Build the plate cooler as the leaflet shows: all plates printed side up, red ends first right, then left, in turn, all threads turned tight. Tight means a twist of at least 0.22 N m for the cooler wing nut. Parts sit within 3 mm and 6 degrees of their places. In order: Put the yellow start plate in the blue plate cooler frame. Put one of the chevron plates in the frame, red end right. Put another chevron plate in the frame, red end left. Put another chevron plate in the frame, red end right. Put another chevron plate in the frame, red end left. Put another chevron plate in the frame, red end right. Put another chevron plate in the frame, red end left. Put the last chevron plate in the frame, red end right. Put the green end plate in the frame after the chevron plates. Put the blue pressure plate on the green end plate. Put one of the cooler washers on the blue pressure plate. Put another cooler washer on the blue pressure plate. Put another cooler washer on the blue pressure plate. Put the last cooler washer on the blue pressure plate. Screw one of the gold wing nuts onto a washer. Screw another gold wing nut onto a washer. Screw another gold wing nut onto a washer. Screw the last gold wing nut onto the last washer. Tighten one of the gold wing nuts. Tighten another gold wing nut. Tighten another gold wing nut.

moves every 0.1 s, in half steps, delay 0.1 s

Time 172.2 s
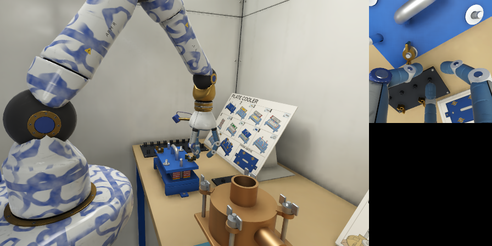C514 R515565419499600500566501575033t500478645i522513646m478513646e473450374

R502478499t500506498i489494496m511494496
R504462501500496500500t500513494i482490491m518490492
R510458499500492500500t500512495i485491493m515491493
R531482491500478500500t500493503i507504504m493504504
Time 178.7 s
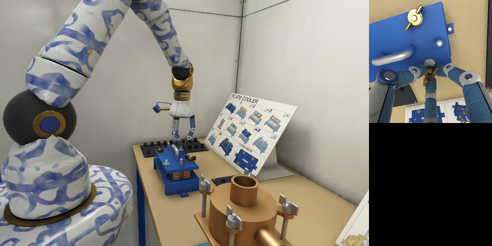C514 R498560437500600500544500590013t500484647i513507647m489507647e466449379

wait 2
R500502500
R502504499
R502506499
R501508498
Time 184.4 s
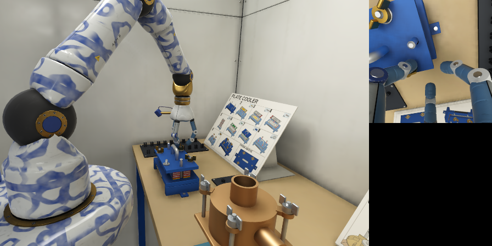C514 R499565446499600499544501590039t500468648i522513647m478513646e470456387

R539500470t500506499
R518500457t500503499
R493502456
R473502466t500497501
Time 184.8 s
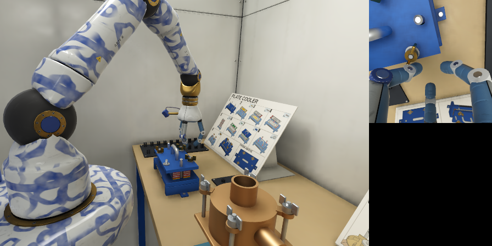C514 R505565442499600500544500590033t500478646i522513647m478513646e472455385

R459500483t500495502
R458500506t500494502
R462502528t500494502
R483502541
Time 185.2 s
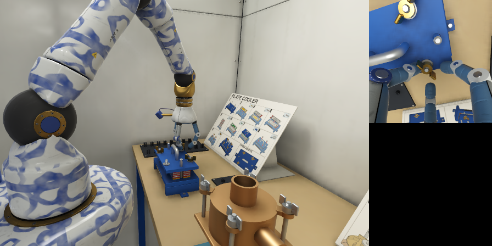C514 R499565438500600500544500590035t500475647i522513647m478513646e469452382

R504500543t500499500
R524500532t500502499
R539500518t500504498
R542500494t500506498
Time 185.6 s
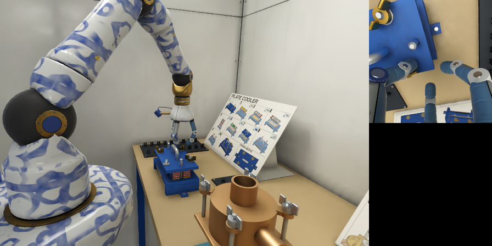C514 R499566446499600499544501590039t500468648i522513647m478513646e470455387

R539500471t500506498
R521500458t500504499
R499502454
R476502463t500498501
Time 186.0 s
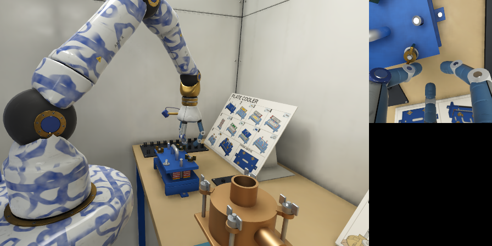C514 R505566443499600500545500590033t500478645i522513647m478513646e472456385

R463500480t500496502
R457500504t500494502
R461500524t500494502
R478502538
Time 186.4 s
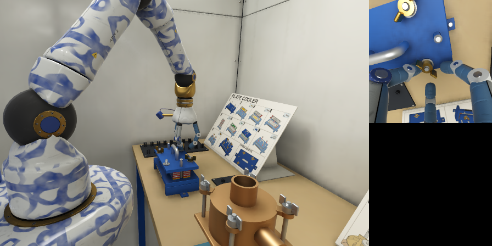C514 R500566438500600500544500590034t500475646i522513647m478513646e469452382

R500500542
R523500535t500502500
R535500521t500504500
R541500498t500506499
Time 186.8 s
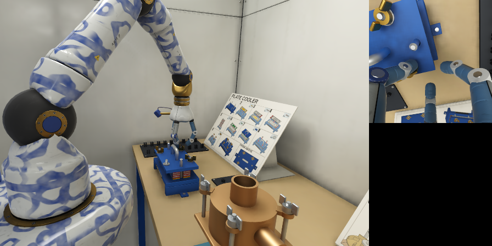C514 R498566446499600499544501590039t500469648i522513647m478513646e470455387

R542502479t500506499
R528500481t500503499
hold
Rt500498500
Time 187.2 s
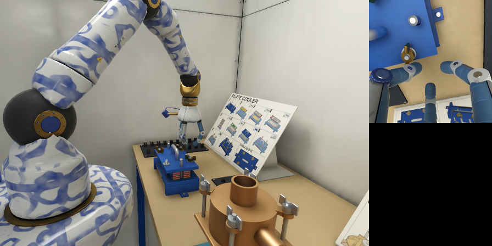C514 R505566445499600500545500590033t500477646i522513647m478513646e473457386

R501500496t500497500
R501498496t500499500i498499499m502499500
R501488498t500502500i495497498m504498499
R504474499t500506498i490494496m509495496
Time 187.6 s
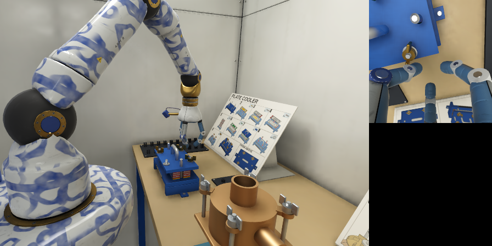C514 R506566444500600500544500590033t500477646i522513647m478513646e473457386

R514452490500494500500t500511496i485492493m514492493
R526444475500488500500t500497501i502501501m498501501
R546470451500480500500
R563508431498474501500
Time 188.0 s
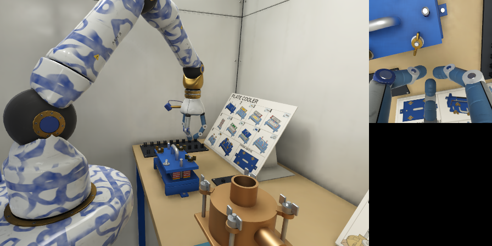C514 R508557442500600500540500592012t500484643i511506642m488507642e472453382

R575530417498468501500i505503502
R580536411500466500500
R581536407500464500500e551514453
R583534406500464500500
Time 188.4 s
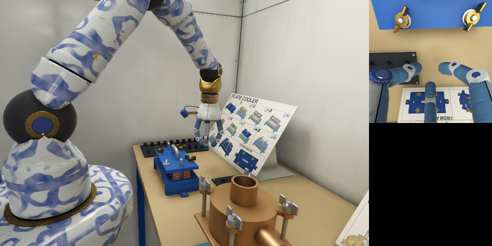C514 R523561426499600500519500598030t500477646i520512646m480511646e479454374

R584534406500464500500
R583536406499464498500
R583536406499464498500
R581534409499466498500
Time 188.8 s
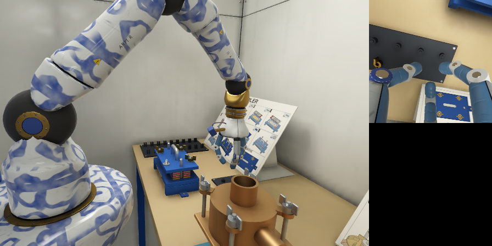C514 R541569406499600500493500600031t500476646i520512646m480512646e490459364

R573532417500470500500
R562528429500474500500
R544530451499480498500
R527530471499488498500
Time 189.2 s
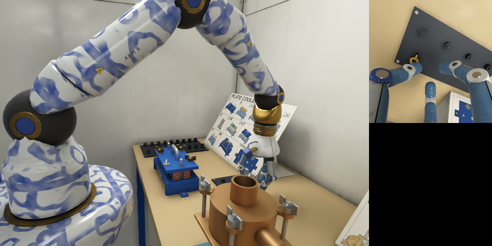C514 R557576388498600500470499595031t500476646i520512646m480512646e500467354

R512520486499494498500
hold
hold
hold
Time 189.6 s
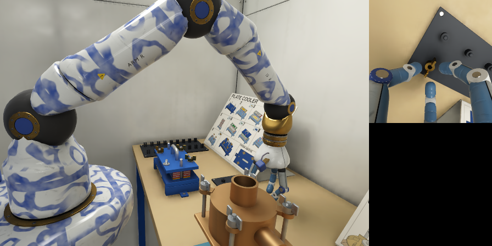C514 R560580384499600500464499593031t500476646i520512646m480512646e503470352

R501508502
R500516500
R498524501
R498526501
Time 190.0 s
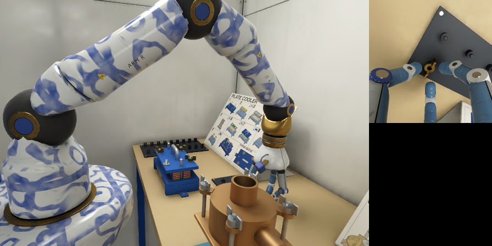C514 R560582384499600500465500593031t500476646i520512646m480512646e503471353

R500522500
R500514500
R500506500
hold
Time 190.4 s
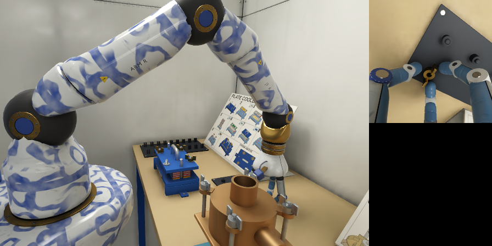C514 R560586384499600500465500594031t500476646i520512646m480512646e505473353

hold
Rt500504500i496498500m503498500
hold
Rt500504500m503498500
Rt500504500i497498500m503498500
Rt500504500i497498500m503498500
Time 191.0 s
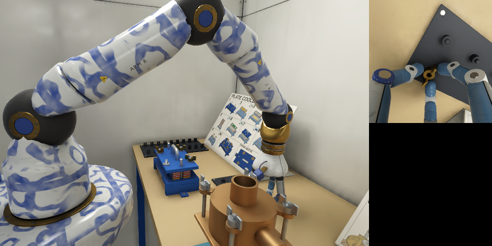C514 R560586384499600500465500594024t500480646i517510646m482510646e505473353

Rt500504500i497498500m503498500
Rt500504500i497498500m503498500
Rt500499500i497498500m504498500
Ri496498500m499500500
Ri496497500
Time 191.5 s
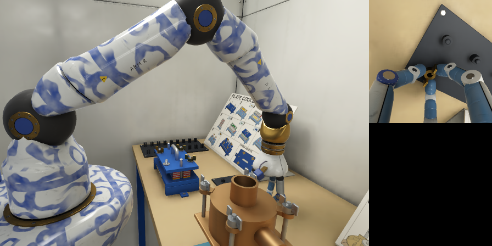C514 R560586384500600500465500594017t500483646i514508646m486508646e505473353

Rt500502499i499499499m502499499
Rt500506498i496498497m507496497
R500500500i495497497m508496497
R498490501500498500500
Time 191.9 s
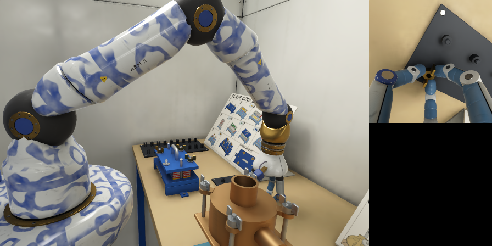C514 R560586384499600500465500594014t500483646i512507645m487508646e505473353

R489466503500492500500
R469434509500484500500
R443428517500470500500t500503499i497499499m503497499
R414444526500456500500m503496498
